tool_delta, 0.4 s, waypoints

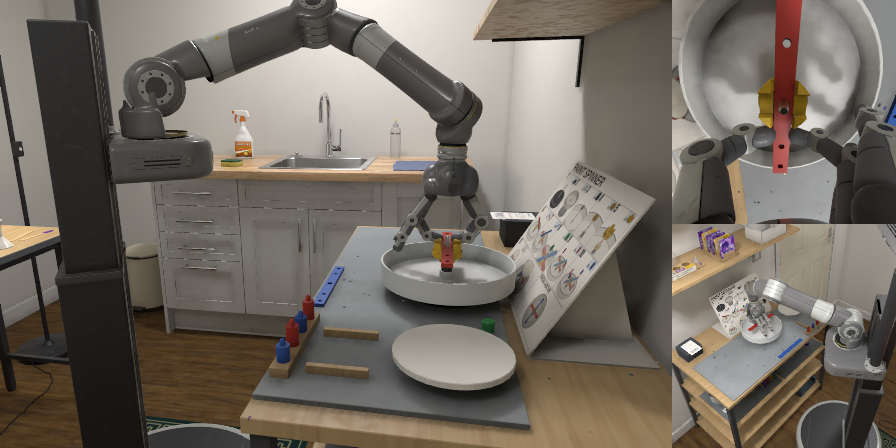R 228 310 1022, -3 100 -1, -98 -2 21, 14, tips 0 -22 158, 30 98 176, 0 16 160, -30 102 174. Base. Camera 416, 0 25 97, 100 2 0

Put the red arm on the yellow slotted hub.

R500500500500499499509t500495500i500500500m500505500r500501500 B500500500
